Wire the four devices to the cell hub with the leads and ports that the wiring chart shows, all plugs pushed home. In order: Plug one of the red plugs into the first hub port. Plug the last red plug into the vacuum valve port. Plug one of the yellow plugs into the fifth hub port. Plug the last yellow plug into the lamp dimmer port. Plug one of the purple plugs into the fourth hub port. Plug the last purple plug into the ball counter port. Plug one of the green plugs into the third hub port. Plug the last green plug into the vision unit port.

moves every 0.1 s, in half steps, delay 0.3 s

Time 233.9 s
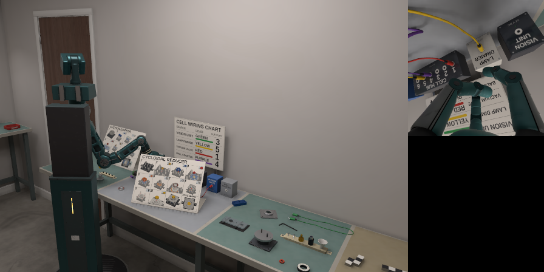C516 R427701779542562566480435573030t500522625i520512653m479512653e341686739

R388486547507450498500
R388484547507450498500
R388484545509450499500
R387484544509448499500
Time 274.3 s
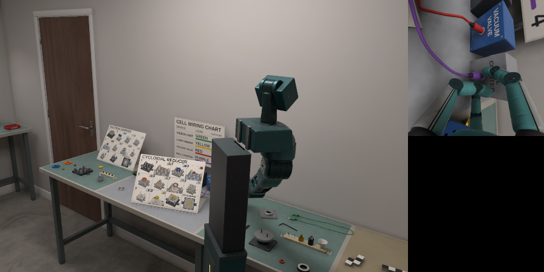C516 R540722716487556582579456542026t500522625i519511653m482510654e569667613

hold
hold
hold
R492502493499500502500
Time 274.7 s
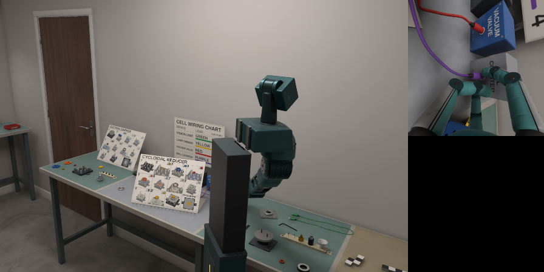C516 R540722716487556582579456542026t500522625i519511653m483510653e569667613

R482504485497500503500
R477504481
R479502483497500501500
R487502489
hold
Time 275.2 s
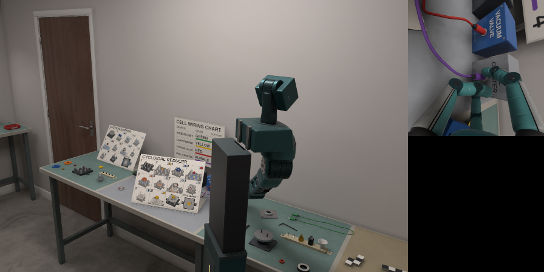C516 R538722715486557581580458543026t500522625i519511653m483510653e568669611

hold
hold
Ri492495500m508495500
Ri490494500
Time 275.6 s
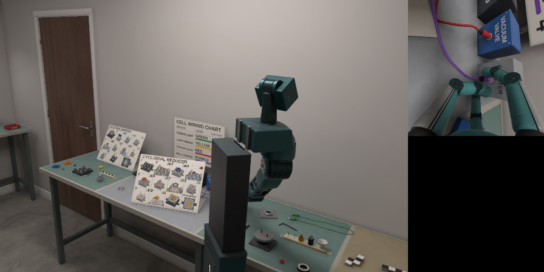C516 R536723713486558581580459543026t500522625i519511653m483510653e567671609

hold
Ri495497499
Ri497498499m503499499
Ri496497498m504498498
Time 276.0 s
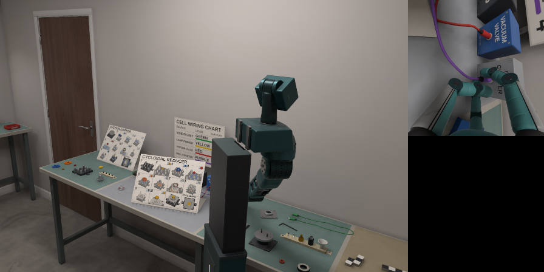C516 R536723713486557581580459543016t500522625i512507654m489506653e568671609

Ri494497497m505497497
Ri493496495m506496496
Ri492495494m507496495
Ri491495494m507496495
Rm508495495
hold
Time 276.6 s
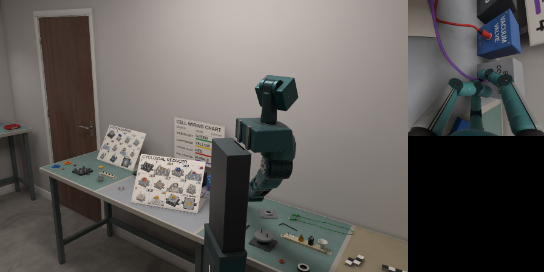C516 R536723713486557581580459543013t500522625i510506653m490506653e568671610

hold
R503500503
R509500510
R513498511
R516496515i500500501m500500501
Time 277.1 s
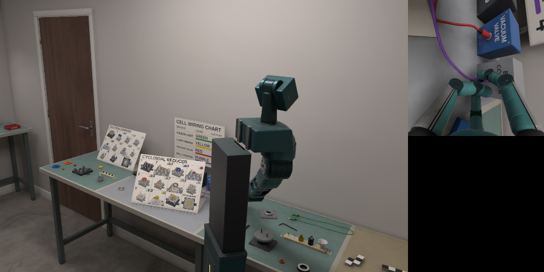C516 R536723713486557581580459543013t500522625i509505652m491505652e568670610

R517494517i500500502m501500502
R519494518
R520494516i498499502m501499502
R518494514i496498500
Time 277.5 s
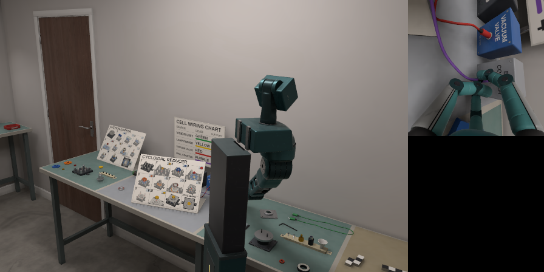C516 R536723713485558580580459544013t500522625i510506652m491505652e568668612

R518492514i496498499m502499500
R520492514
R520492514
hold
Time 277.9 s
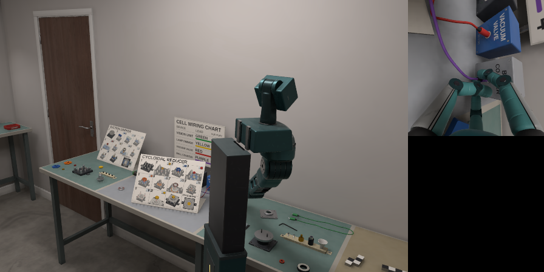C516 R537723714485558580580459545013t500522625i510506655m491505654e569668612

R518494515
R517494517
R516496519
R515498521
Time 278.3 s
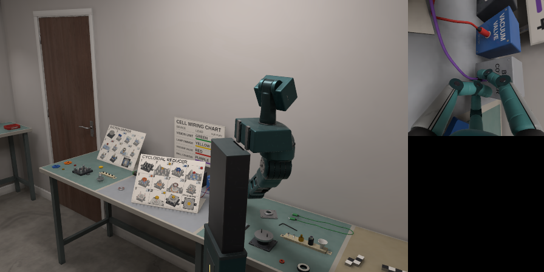C516 R538723714485558580579459545013t500522625i510506654m491505654e569668612

R514498518
hold
R512498513
R508498507
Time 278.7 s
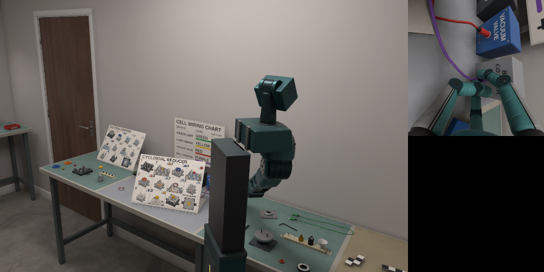C516 R537723714485558580580459545012t500522625i509505654m491505654e569667613

R504498501
R501500498
R501500498
R501500498i498499497m500500497
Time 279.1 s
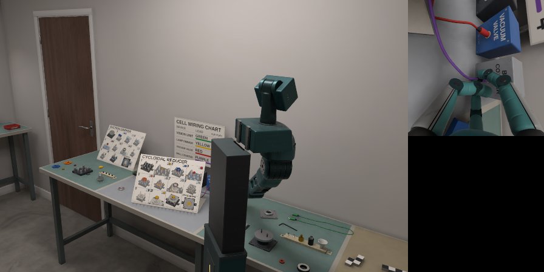C516 R537723714485558580580459544013t500522625i510506654m491505654e568669611

R501500498i500500497m498501498
Ri501501497m496502498
Ri499500497m499500497
Ri509505499m491505499
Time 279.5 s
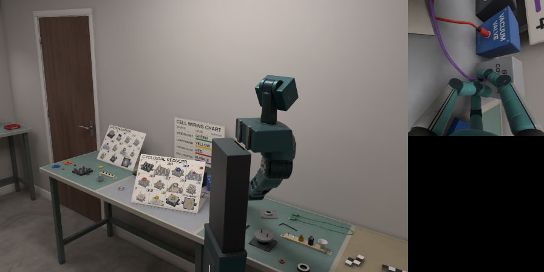C516 R537723714486557581580459543014t500522625i510506654m490506654e568669611

Ri509505499m493504501
Ri511506500m493504502
Ri506503501
R502500501i502501502m498501500
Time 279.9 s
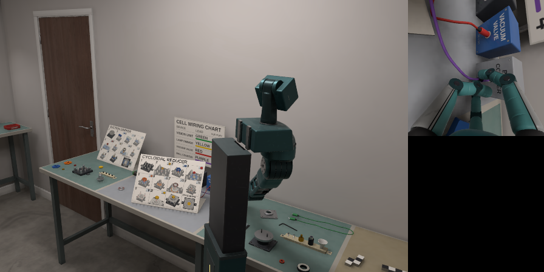C516 R537723713486557581580459543020t500522625i514508651m485508651e568670610

hold
R500498500
Ri499499500
hold
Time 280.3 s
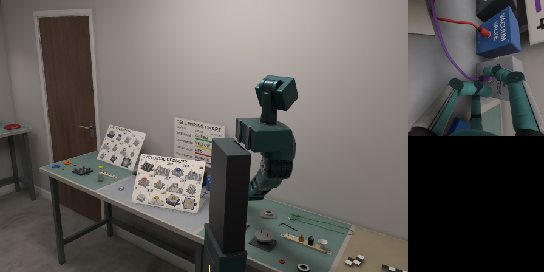C516 R537723714486557581580459543030t500522625i521512653m480511653e568670610

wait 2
R503496497
R505492493
R509486487503498499500
R515478482505492498500
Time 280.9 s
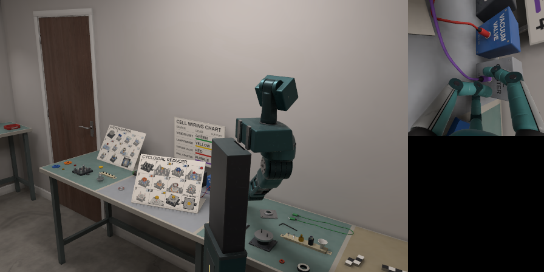C516 R537723714486557581580459543029t500522625i521512653m480512653e568670610

R524470477509482493500
R534464472513472488500
R546464469517462483500
R555466468522456481500
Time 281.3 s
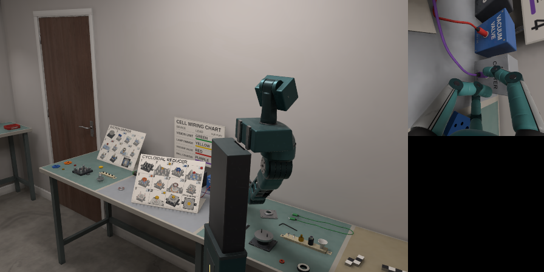C516 R539719711483556581578456546030t500522625i521512653m480512653e571675605

R566472468524454477500
R572480468525454475500
R581488469523454473500
R587494469522456472500
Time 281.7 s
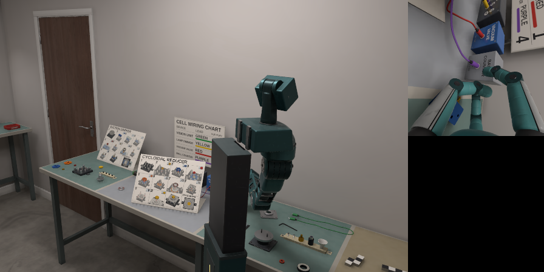C516 R549712704467548582556441557030t500522625i521512653m480512653e578679601

R592496467520460471500
R597498466520462469500
R600498463519464469500
R601498460519464469500
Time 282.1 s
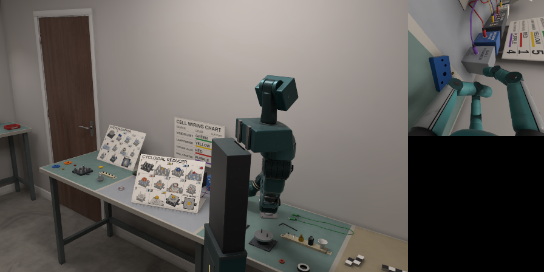C516 R566709697450543575523423559030t500522625i521512653m480512653e588679599

R603498456517464468500
R602498453515464467500
R600498451511464466500
R601500449509464467500
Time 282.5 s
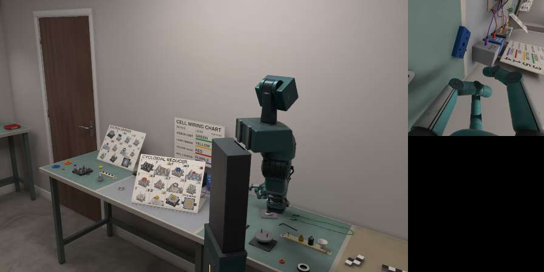C516 R587709688441545567490414549030t500522625i521512653m480512653e597679597

R601508445502464467500
R598514439498466467500
R594524435490472470500
R588532433485478473500
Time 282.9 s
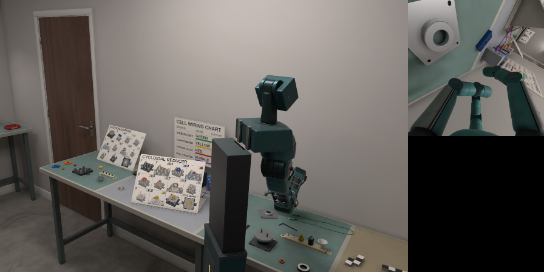C516 R608709677437556554458417536030t500522625i521512653m480512653e606676596

R575536439481484476500
R559534448480488479500
R540528464482494486500
R524520477487498491500
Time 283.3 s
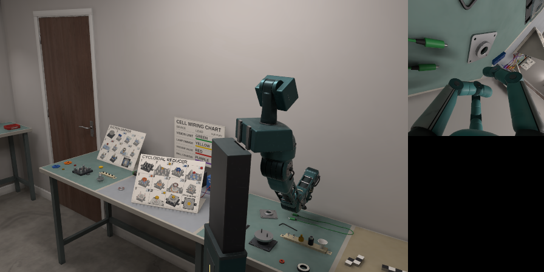C516 R628715662441572537435431532030t500522625i521512653m480512653e612674595

R511510489
hold
hold
hold
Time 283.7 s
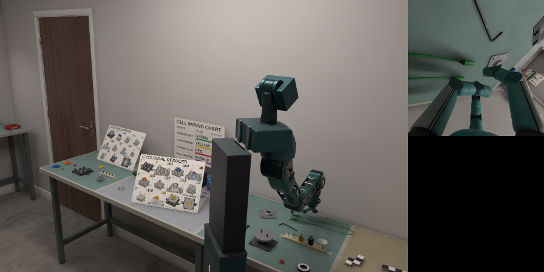C516 R636721655447581526428441536029t500522625i521512653m480512653e614673595

hold
R500508500500498500500
R500518500501496498500
R500530500501496498500
R498538499500496500500
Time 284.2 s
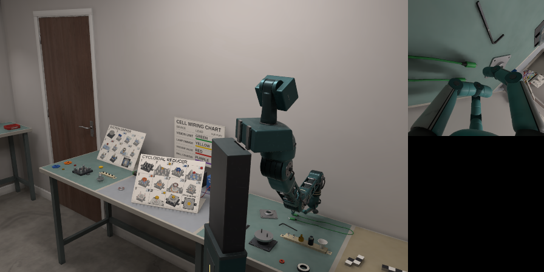C516 R636721655447581526428441536030t500522625i521512653m480512653e614673595

R498538499
R500532500
R500522500
R500512500
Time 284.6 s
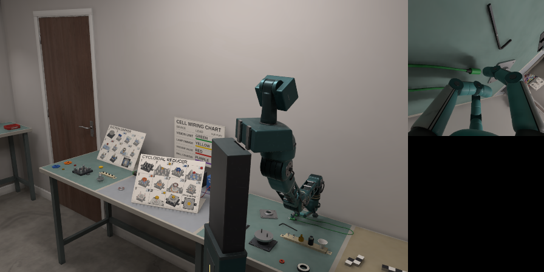C516 R636728655446581524427441534030t500522625i521512653m480512653e613673595

R500506500
hold
hold
hold
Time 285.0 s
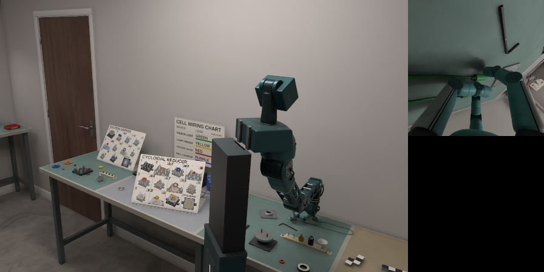C516 R636732655446581524426441534030t500522625i521512653m480512653e613673595

Ri490494501m509495501
hold
Ri489494499m510494500
Ri486492496m512493498
Ri485492494m513493496
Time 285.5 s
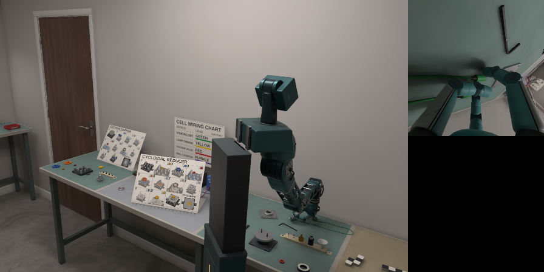C516 R636732655446581524426441534024t500522625i517510655m484509654e613673595

Rm514492495
Rm517490491
Rm517490490
Rm516491490
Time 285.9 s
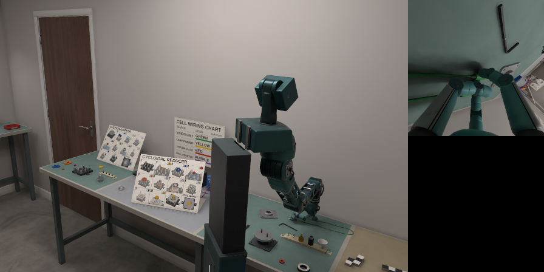C516 R636731655446581525426441533017t500522625i513507655m488507655e613673595

Rm514492491
hold
Rm513493492
R501504498
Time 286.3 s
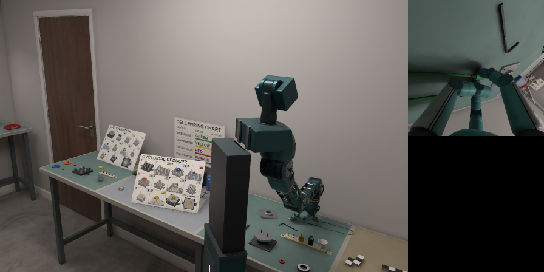C516 R636731655446581525426441533017t500522625i513508655m489506655e613673595

R501498498
R501492498
R500484500
R500476500
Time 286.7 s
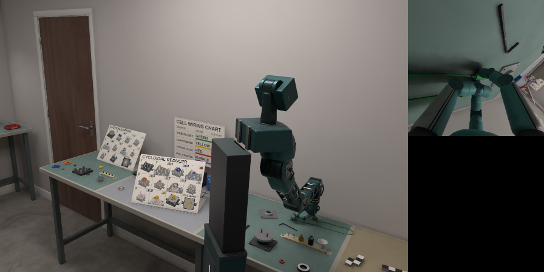C516 R636731655446581524426441534017t500522625i513508655m489506654e613673595

R500472500505500504500
R500468500512500509500
R502456501518500514500
R506442502524502516500
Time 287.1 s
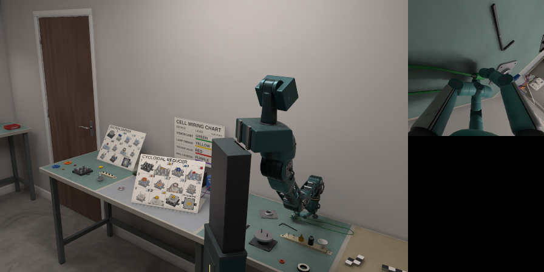C516 R636727655446580525427440533016t500522625i513508655m490506654e614674594

R509426505530500518500
R510412508534498517500
R512398509537496514500
R512392509541496511500
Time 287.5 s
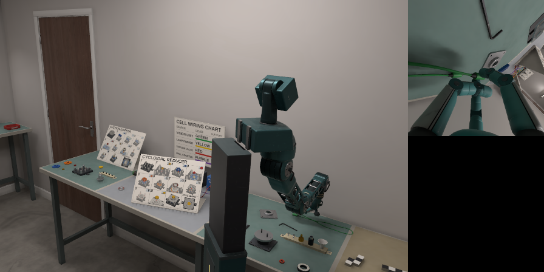C516 R637712656437567540435427520016t500522625i513508655m490506654e616675590

R510382508541496510500
R510376506542494508500
R509368504544494504500
R509364499544494502500
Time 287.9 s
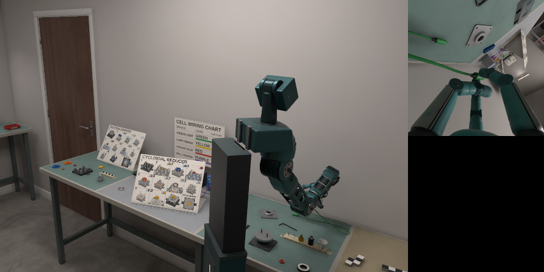C516 R639691658432550554440420499016t500522625i513508655m490506654e621673587

R507360494542496501500
R508356490539496500500
R506358485534496500500
R503358482532496500500
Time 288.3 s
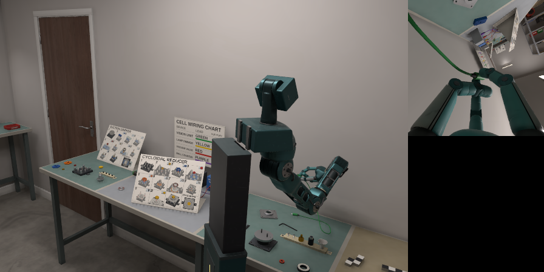C516 R640662659430531564441424472016t500522625i514508656m490506654e628669585

R501360481530496501500
R499362480526498499500
R498366484522500500500
R498368489519502501500
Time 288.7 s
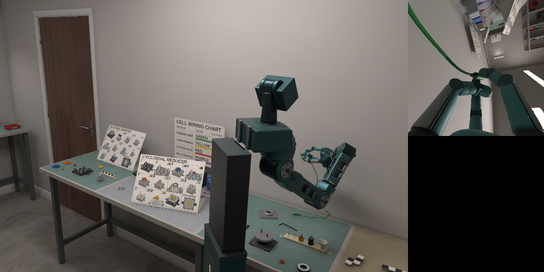C516 R641631655428517567441434454016t500522625i514508656m490506654e636660585

R498368493518506505500
R497368497515508506500
R497370497512508507500
R498370493512510507500
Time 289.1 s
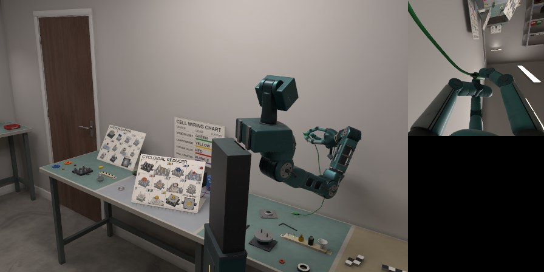C516 R641602653429507571440441446016t500522625i514508656m490506653e644647587

R500370489512512507500
R500370483512514507500
R501372475514516508500
R500376466515516506500
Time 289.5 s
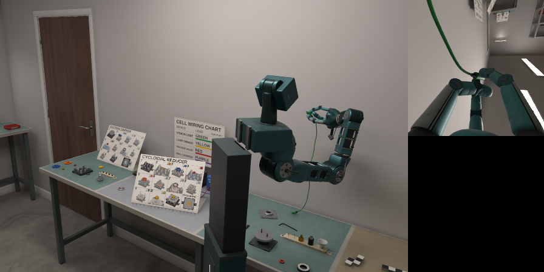C516 R641571651436496576439443445016t500522625i514508656m490506653e650629588

R502380456515516506500
R501384447514516503500
R502392439514518503500
R501400432513520501500
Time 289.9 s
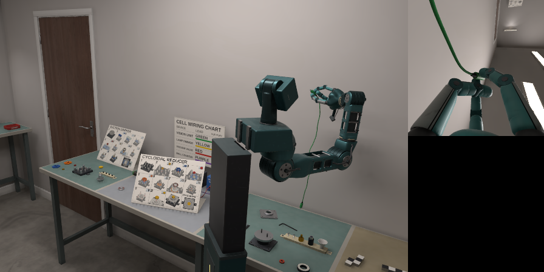C516 R641548645444487582435446447016t500522625i514508656m490506653e654611584

R498412426511520500500
R497422424509520499500
R497436430507518498500
R497450441505516498500
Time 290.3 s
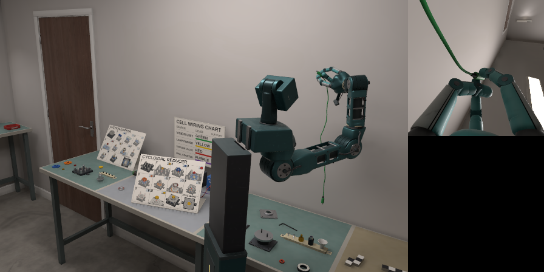C516 R641526631456479587428450452016t500522625i514508656m490506653e657595573

R498466461502514501500
R500478478501510503500
R501490492
hold
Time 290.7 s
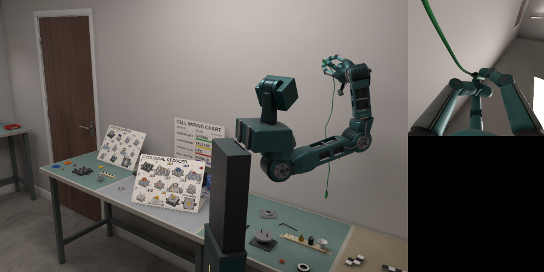C516 R641514618468477592422451461016t500522625i514508656m490506653e657585560

hold
R500500500
hold
hold
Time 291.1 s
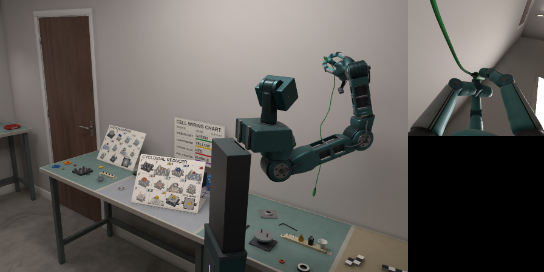C516 R641514617469476592422451461016t500522625i514508656m490506653e657584559

R498498499
R498500499
hold
hold
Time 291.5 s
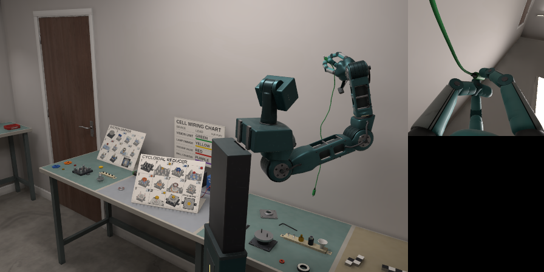C516 R641513617469476592422451461016t500522625i514508656m490506653e657584558

hold
hold
hold
hold
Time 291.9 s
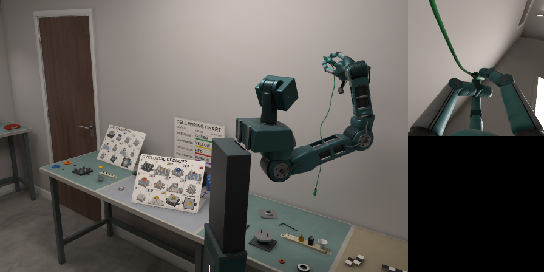C516 R641514617469476592422451461016t500522625i514508656m490506653e657584558

hold
hold
hold
hold
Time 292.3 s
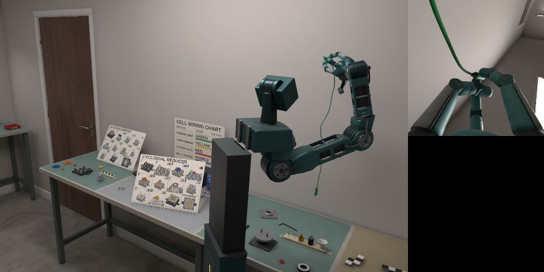C516 R641514617469476592422451461016t500522625i514508656m490506653e657584558

hold
hold
hold
B499500499
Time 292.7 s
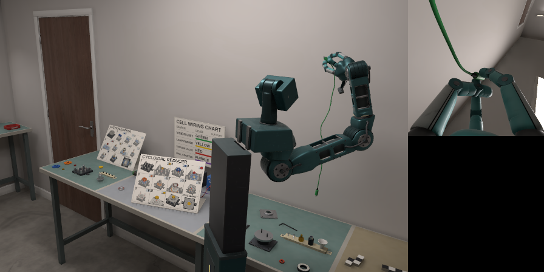C516 R641514617469476592422451461016t500522625i514508656m490506653e657584558

B496500497
B490500493
B484500489
B477500487
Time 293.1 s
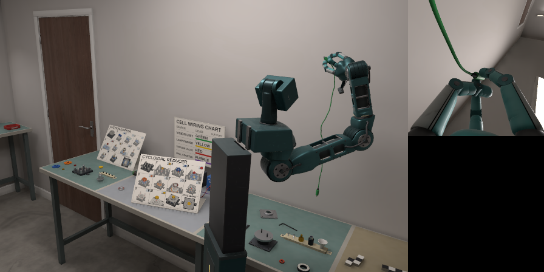C516 R641514616470476592422451461016t500522625i514508656m490506653e656584558

B471500484
B466500482
B461500477
R497498501 B455500472
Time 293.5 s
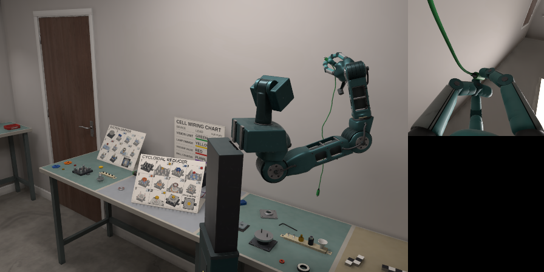C516 R637514609476476594419451467016t500522625i514508656m490506653e648584549

R498498499 B450500466
B446500461
B442501456
B438501451
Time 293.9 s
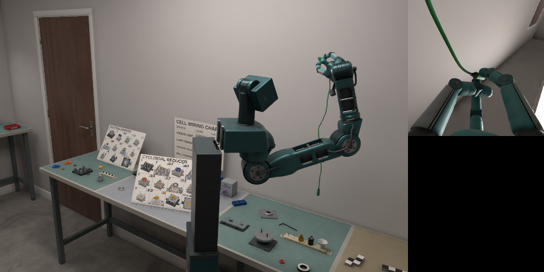C516 R626514597485476596417451475016t500522625i514508656m490506653e630584537

B435502447
R497500501 B432502443
B429502440
B427503439
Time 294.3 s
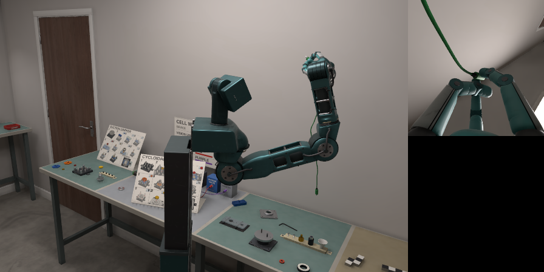C516 R606513582499476597414451487016t500522625i514508656m490506653e603584522

B426503436
B425504436
B425504435
B425504436
